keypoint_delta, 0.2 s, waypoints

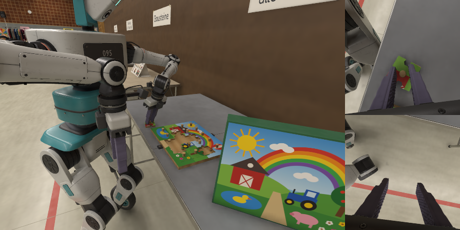R -143 330 403, 0 100 0, 49 0 -87, 58. L -116 432 890, -26 94 22, 64 0 77, 25. Base. Camera 458, 2 40 92, 100 -4 0

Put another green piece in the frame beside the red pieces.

R500500500 L500500500484500481516500519 B500500500
